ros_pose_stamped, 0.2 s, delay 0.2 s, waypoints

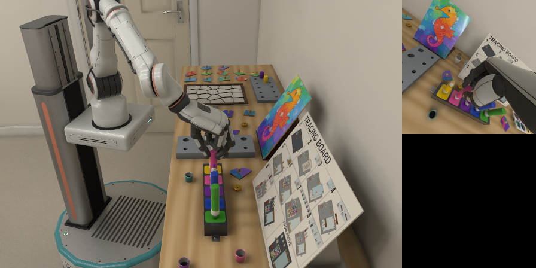R 588 -303 148, 5 3 -100, 96 28 6, 9, tips 20 52 176, 36 79 178, 8 84 177, -14 61 80, -31 59 72. Base. Camera 824 -1187 766, -25 82 -52, 96 28 -2
pose: {position: {x: 0.5880, y: -0.3029, z: 0.1475}, orientation: {x: 0.598, y: 0.801, z: 0.029, w: 0.011}}
gripper: {position: 0.0089}
thumb: {thumb_x: 0.0201, thumb_y: 0.0516, thumb_z: 0.1757}
index: {index_x: 0.0363, index_y: 0.0792, index_z: 0.1780}
middle: {middle_x: 0.0084, middle_y: 0.0844, middle_z: 0.1772}
ring: {ring_x: -0.0143, ring_y: 0.0612, ring_z: 0.0796}
little: {little_x: -0.0314, little_y: 0.0593, little_z: 0.0724}
base: {forward: 0.0000, left: 0.0000, turn_left: 0.000}

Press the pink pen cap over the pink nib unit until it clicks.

pose: {position: {x: 0.5884, y: -0.3020, z: 0.1457}, orientation: {x: 0.597, y: 0.802, z: 0.019, w: 0.010}}
gripper: {position: 0.0145}
thumb: {thumb_x: 0.0202, thumb_y: 0.0480, thumb_z: 0.1759}
index: {index_x: 0.0369, index_y: 0.0820, index_z: 0.1780}
middle: {middle_x: 0.0082, middle_y: 0.0878, middle_z: 0.1772}
ring: {ring_x: -0.0145, ring_y: 0.0615, ring_z: 0.0794}
little: {little_x: -0.0302, little_y: 0.0589, little_z: 0.0729}
base: {forward: -0.0001, left: 0.0002, turn_left: 0.000}
